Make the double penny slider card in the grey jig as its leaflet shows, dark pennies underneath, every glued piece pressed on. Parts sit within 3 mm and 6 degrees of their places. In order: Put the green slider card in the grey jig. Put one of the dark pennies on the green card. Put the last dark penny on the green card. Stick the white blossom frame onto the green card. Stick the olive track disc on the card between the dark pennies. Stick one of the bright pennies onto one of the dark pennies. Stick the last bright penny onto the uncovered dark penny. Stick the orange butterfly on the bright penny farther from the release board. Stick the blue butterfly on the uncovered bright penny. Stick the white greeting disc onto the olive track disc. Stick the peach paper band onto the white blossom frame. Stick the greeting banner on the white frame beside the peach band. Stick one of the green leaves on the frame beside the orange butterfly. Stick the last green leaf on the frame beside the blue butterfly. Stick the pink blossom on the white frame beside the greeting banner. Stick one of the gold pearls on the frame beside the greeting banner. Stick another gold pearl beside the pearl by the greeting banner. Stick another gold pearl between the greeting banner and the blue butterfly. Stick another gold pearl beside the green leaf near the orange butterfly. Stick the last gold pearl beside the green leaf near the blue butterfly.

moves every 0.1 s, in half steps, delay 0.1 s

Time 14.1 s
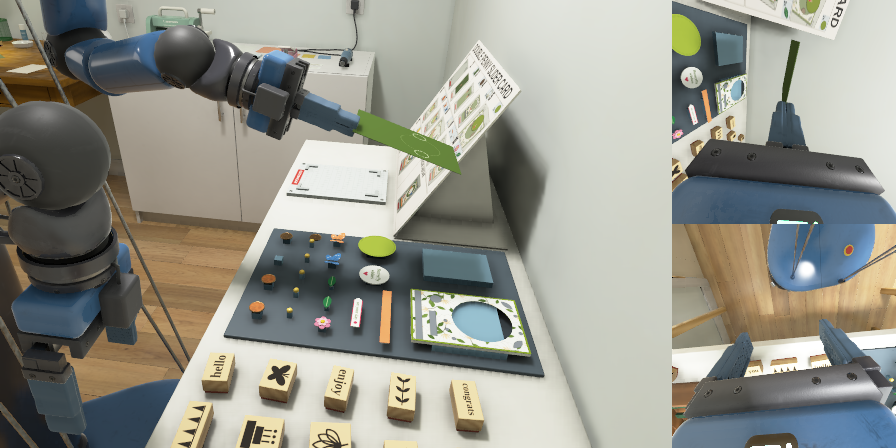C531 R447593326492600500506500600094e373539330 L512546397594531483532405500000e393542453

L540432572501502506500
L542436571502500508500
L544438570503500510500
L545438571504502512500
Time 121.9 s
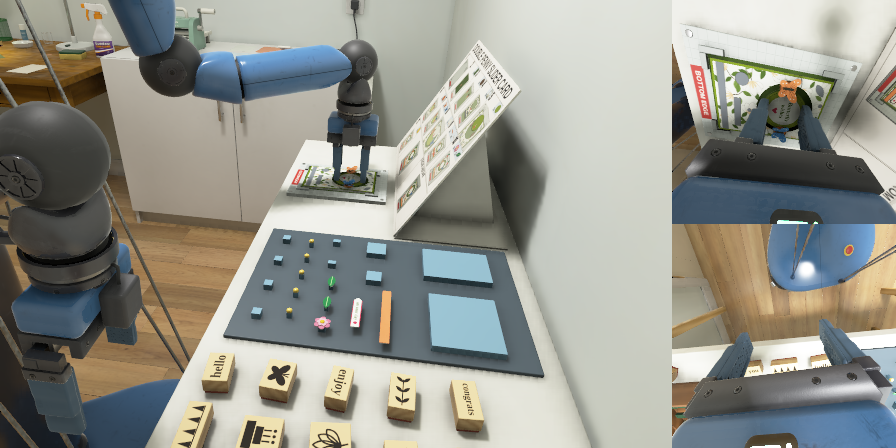C531 R448593326492600500506500600094e373539330 L512604467500600500599500488043e436544442

hold
hold
hold
hold
hold
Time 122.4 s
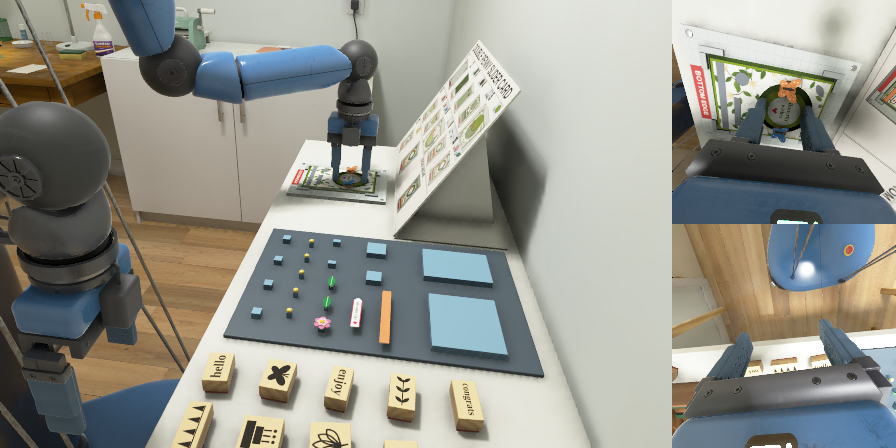C531 R448593326492600500506500600094e373539330 L512604467500600500599500488049e437544442

L500496500
L498490501
L486490503
L471496504
L465500503
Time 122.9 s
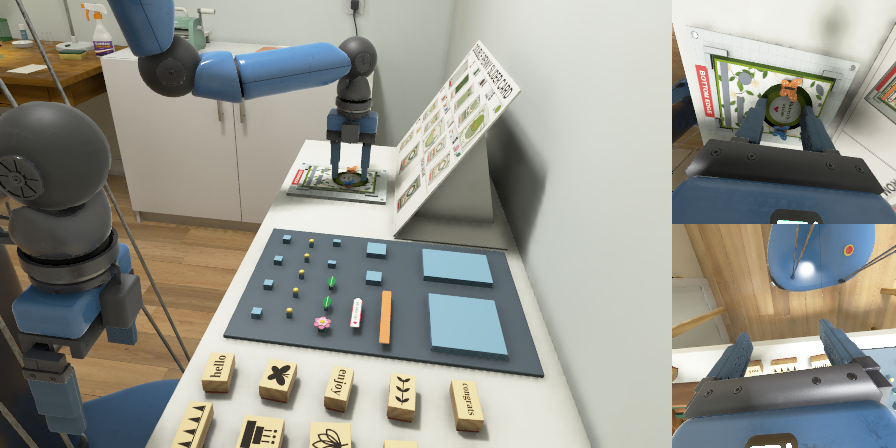C531 R448593326492600500506500600094e373539330 L510602468500600500599500488049e434545442

L470502502
L481506503
L495508503
L500506500
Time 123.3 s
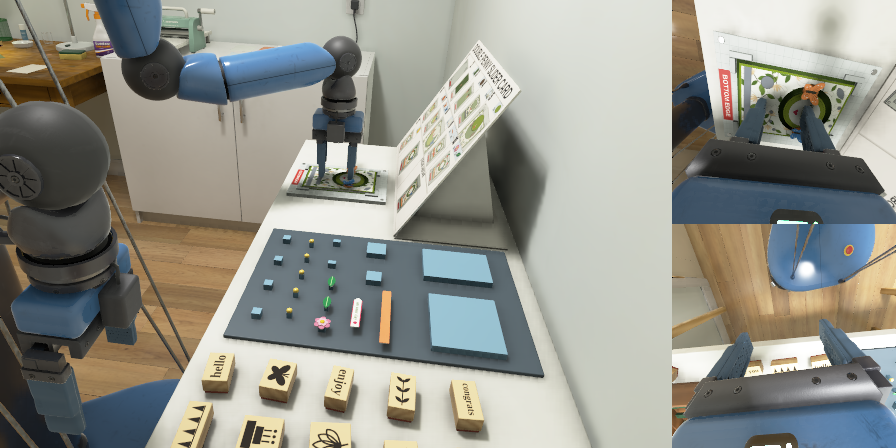C531 R447593326492600500506500600094e373539330 L505603468500600500599500488049e430546441

hold
hold
L502480487500500500474
L506458472
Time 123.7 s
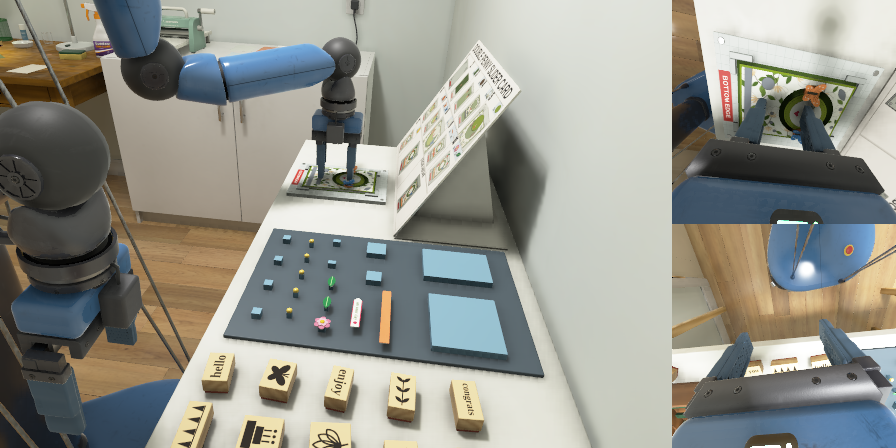C531 R447593326492600500506500600094e373539330 L505601467500600500599500488049e430546441

L508454446
L511460422
L514470407
L515480399
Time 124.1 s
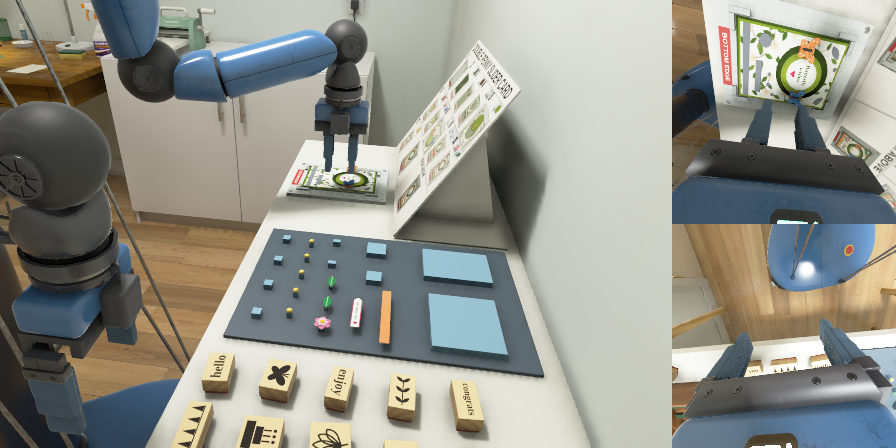C531 R447593326492600500506500600094e373539330 L508593451500600501599500488023e429546438

L516486397
L516488399498500501500
L516488399
L516492397
